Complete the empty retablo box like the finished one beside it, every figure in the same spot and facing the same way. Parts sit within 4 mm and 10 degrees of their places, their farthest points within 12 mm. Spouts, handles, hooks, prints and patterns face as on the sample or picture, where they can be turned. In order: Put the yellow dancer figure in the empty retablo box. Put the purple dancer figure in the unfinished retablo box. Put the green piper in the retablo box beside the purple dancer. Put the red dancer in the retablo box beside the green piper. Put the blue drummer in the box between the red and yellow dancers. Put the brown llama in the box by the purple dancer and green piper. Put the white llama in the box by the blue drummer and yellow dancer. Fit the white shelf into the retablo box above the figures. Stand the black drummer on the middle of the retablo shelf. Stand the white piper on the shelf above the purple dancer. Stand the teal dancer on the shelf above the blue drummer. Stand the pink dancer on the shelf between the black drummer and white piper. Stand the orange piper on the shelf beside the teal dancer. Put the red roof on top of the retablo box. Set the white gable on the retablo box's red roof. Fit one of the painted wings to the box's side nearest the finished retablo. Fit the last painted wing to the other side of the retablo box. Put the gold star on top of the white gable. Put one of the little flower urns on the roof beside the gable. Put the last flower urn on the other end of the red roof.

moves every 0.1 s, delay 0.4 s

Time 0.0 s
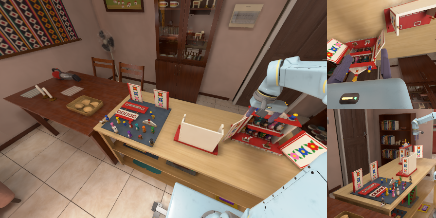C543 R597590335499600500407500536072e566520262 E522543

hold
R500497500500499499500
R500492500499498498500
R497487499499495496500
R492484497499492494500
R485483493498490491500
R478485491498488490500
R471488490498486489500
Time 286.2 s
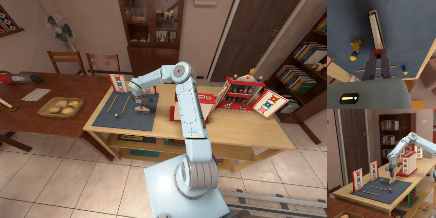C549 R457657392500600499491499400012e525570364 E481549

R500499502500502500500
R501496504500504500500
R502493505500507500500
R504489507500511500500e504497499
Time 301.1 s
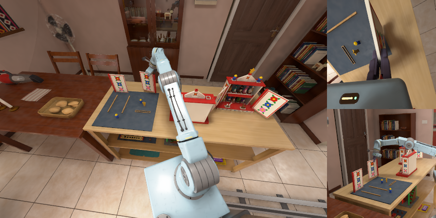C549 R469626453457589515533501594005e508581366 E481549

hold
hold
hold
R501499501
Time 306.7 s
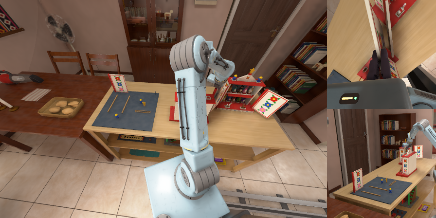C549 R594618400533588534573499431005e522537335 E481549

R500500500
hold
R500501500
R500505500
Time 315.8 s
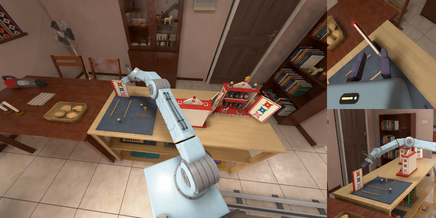C549 R417639456432553550561503580036e495590364 E481549

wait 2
R498504501
R496509501
R494516502
R494518504
R494518504
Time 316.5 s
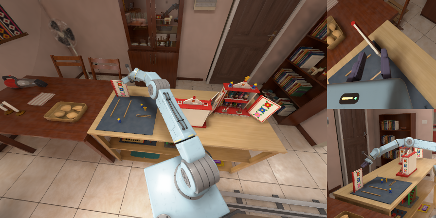C549 R417639456432553550561503580036e495591364 E481549

R495514503
R495508499
R495504496499500499500
R495503490498501497500
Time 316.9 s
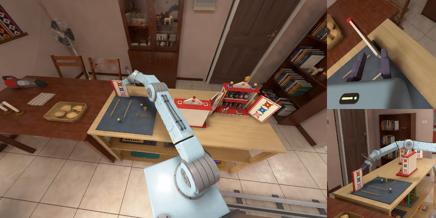C549 R415645457432553550560503580036e493598365 E481549

R495503485496502495500
R493503481495503493500
R492504479494504492485
R490504479493505492500
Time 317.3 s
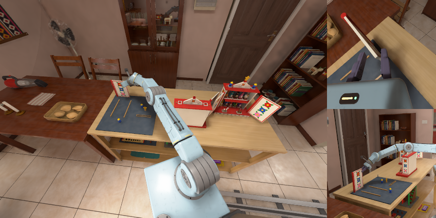C549 R412649457432554550560503580036e490602364 E481549

R490504480493504492500
R488505481493504492500
R488504483494504493500
R490503487495503495500
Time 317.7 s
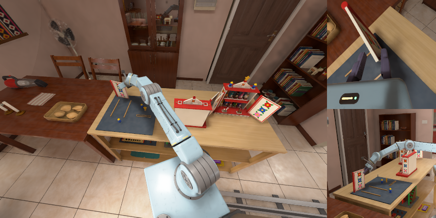C549 R410651449440564548564502577034e484595359 E481549

R493503491496502496500
R495503494498501497500
R495501495499501498500
R497500497499501499500
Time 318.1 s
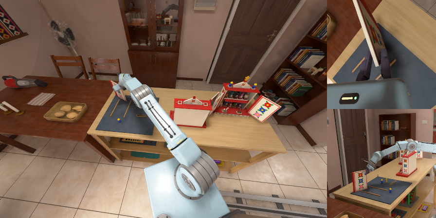C549 R405652441451575545569502572021e474594352 E481549

R498501498499500499500
R499501499499500499500
hold
hold
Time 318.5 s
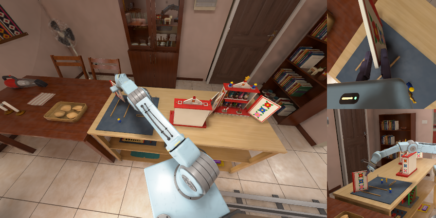C549 R403653437456579543571502570021e471596350 E481549

R500500500500500500479
hold
hold
hold
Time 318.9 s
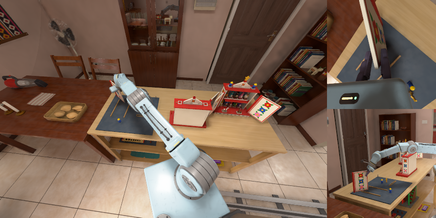C549 R402654437457580542571501570021e470597350 E481549

hold
hold
R500499500
R500497500
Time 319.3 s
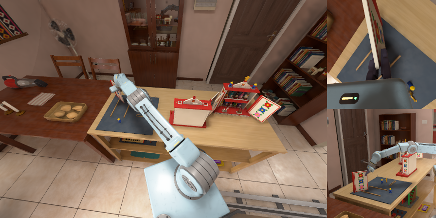C549 R402654437457580542571501570006e470597350 E481549

R500493500
R500487500
R500483500
R500480500
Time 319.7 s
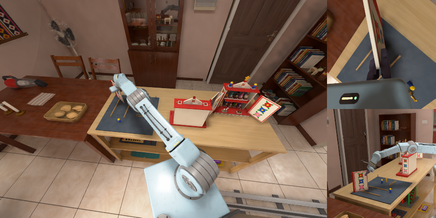C549 R402654437457580542571501570005e470597350 E481549

R500478500
R500482499
R500489500
R500496500
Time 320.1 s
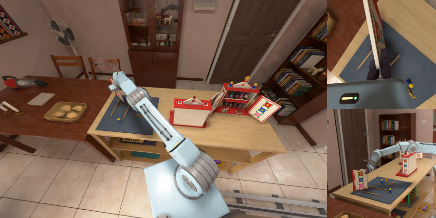C549 R402649437457580542571501570005e470595349 E481549

hold
hold
hold
hold
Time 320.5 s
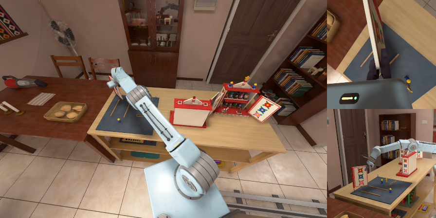C549 R402641437457580542571501570005e471593349 E481549

R502499499
R505498497500499500500
R508495494499497499500
R515493491498493496500
R521490489497489494500
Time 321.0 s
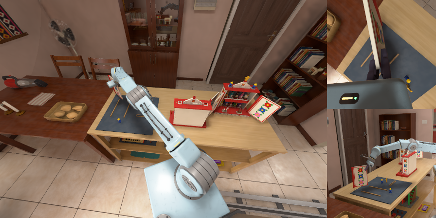C549 R402641437457580542571501570005e471592349 E481549

R523489488496487492500
R524489489496485491500
R523490490496485491500
R523489490495485491500
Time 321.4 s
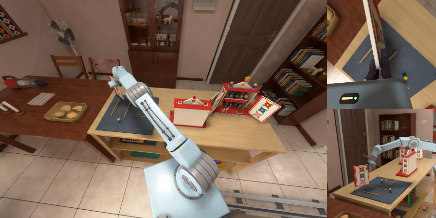C549 R406640434457582539567500574005e473585347 E481549

R523489491496484491500
R524490491496484491500
R524490491497484492500
R523489491497484492500
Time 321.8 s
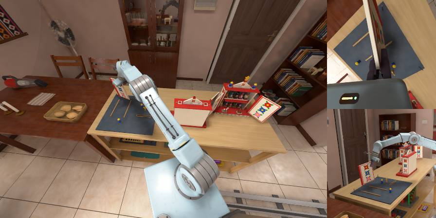C549 R416635429461588525549497587005e479576348 E481549

R524488491498484492500
R524489492498484492500
R523489491499483493500
R523489492500483493500
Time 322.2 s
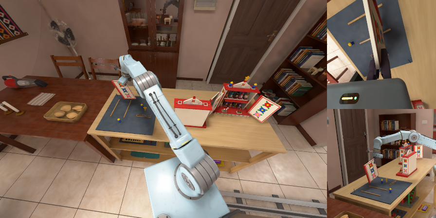C549 R426630425468594511526497597005e483573349 E481549

R524488492500483494500
R524489492500483494500
R523489493500483494500
R523489492501483495500
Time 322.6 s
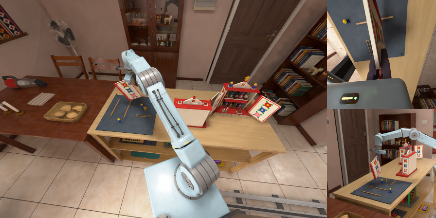C549 R437625422477597502501498600005e487568349 E481549

R523489493501482496500
R523489493500482497500
R522491494500483497500
R522491494500483498500
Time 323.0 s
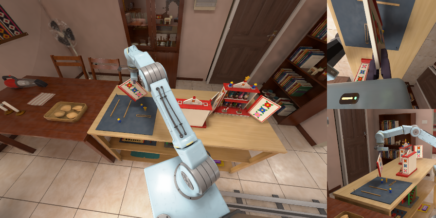C549 R447620418486599498474498597005e491562347 E481549

R521492494500482499500
R522493495499482499500e517490499
R522493495499482499500
R521494496499482500500
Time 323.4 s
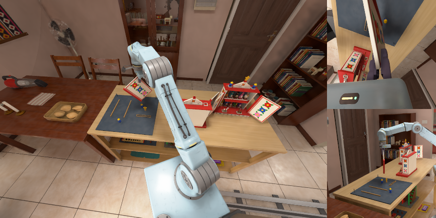C549 R457616415492600496449499586005e497555344 E481549

R520495496498482501500
R520497496497482501500
R520498498497483501500
R519499498496483501500
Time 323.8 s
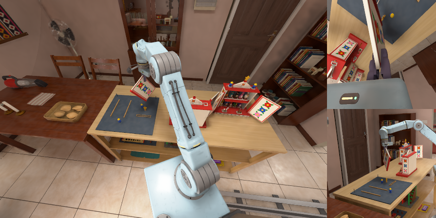C549 R467613413495600494427501569005e504549343 E481549

R518502499495483501500
R517504501494483500500
R516505502494483500500
R515506502493483500500
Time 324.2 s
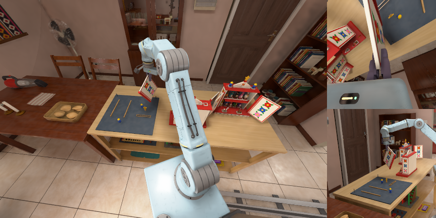C549 R476611412495599489411501546005e510547343 E481549

R515508503492483500500
R514510504492484500500
R513511505491484499500
R513511505491484499500
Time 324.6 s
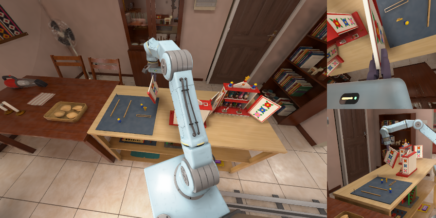C549 R483612412499598480402503521005e513550347 E481549

R513513506491485499500
R512514506491485498500
R511515507490484498500
R511516507490484498500
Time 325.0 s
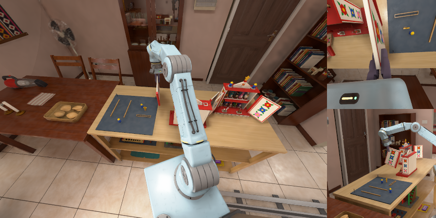C549 R490616414506595468400505495005e514557354 E481549

R513517507490485498500
R512517506491486499500
R509518506492487499500
R507518505493489499500
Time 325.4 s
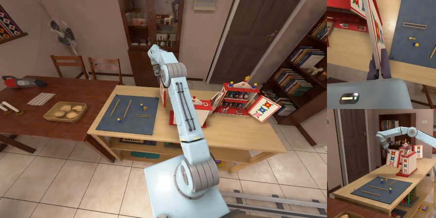C549 R495622417517589457404505471005e512569361 E481549

R504515503496494499500
R503511501498497500500
R502506500
hold
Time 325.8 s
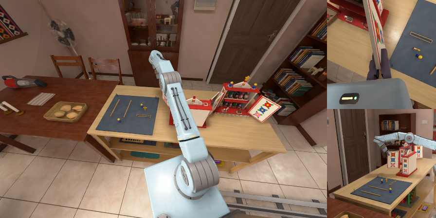C549 R500630420529582451413501451005e509583367 E481549

hold
R500500499
hold
hold
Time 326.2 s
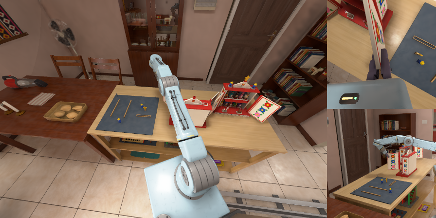C549 R501635421532580449416500446005e508589368 E481549

hold
R501502500
R501504500
R501506500
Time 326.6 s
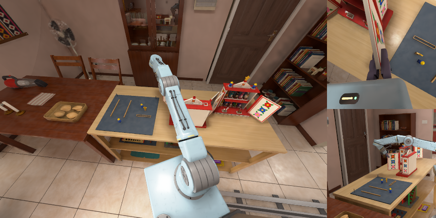C549 R501636421532580449416500446005e508589368 E481549

R500507500
R500506499
R500505499
hold
R500501500499500500500
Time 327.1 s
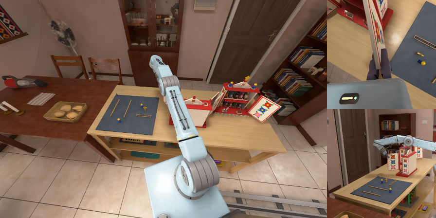C549 R502637421532580449416500446005e509589369 E481549

hold
hold
R500505499
R500511499
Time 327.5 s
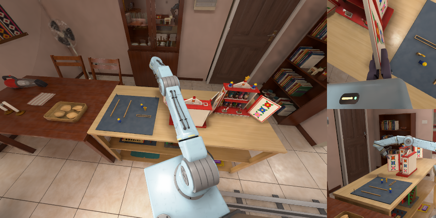C549 R502639420532580450416500446005e509589369 E481549

R500517500
R500519500
R500517499
R500512499
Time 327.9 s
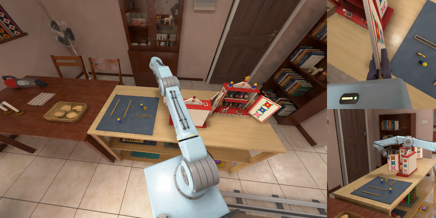C549 R502640421533580449416500446005e509590369 E481549

R500506499
hold
hold
R500501499500500500510
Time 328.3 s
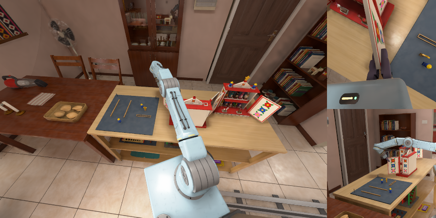C549 R502648420532580449416499446005e509593370 E481549

R500501500500500500509
hold
hold
R500499499
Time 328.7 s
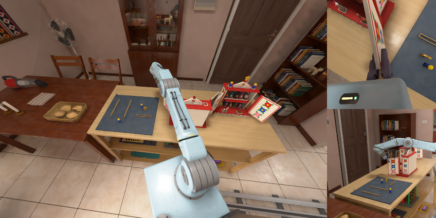C549 R502649420533580449416500446005e509593370 E481549

R500496498
R500490497
R502481494
R504474492
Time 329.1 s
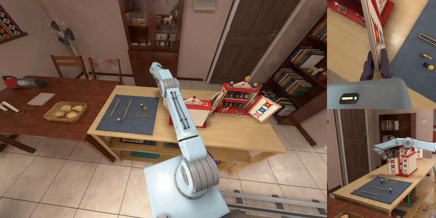C549 R502650420532580449416499445015e509593370 E481549

R506470491
R506472491
R504478493
R502486495e506488496
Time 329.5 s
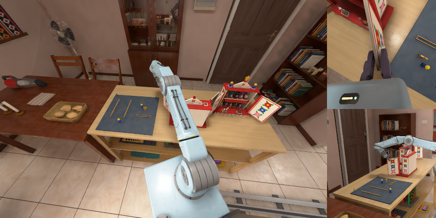C549 R502644418533580449416499445015e510588369 E481549

R501494498e505494499
hold
hold
hold
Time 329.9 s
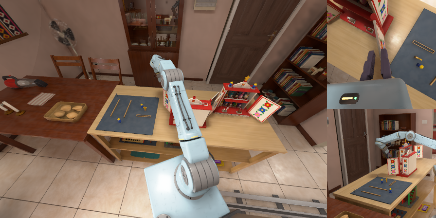C549 R504633415533580449416500445015e512577365 E481549

hold
hold
R500500500
hold
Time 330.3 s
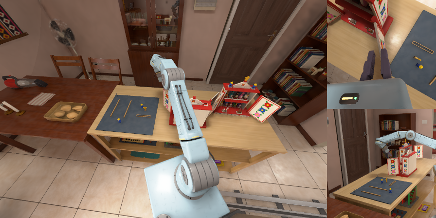C549 R505632415532580449416499445015e513576365 E481549

hold
R498498501500498501500
R495497501500496502500
R491496500500493502500
R488496499501491503500
R488498498501492503500
R490499498501493503500
R489499499501492503500
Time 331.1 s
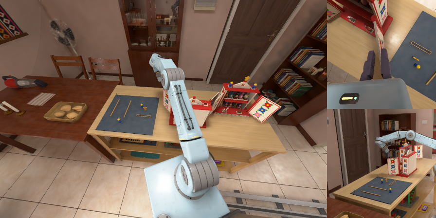C549 R503631415533580451419498442015e512575364 E481549

R487500498501491504500
R483504497502489505500
R482506496502488506505
R483507496502489506500
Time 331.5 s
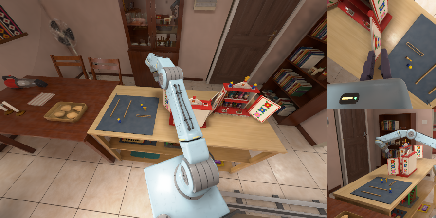C549 R498630414535583456427495432015e510573362 E481549

R486508498502491505500
R489508499502493504500
R490508498501494504500
R488511498502493505500
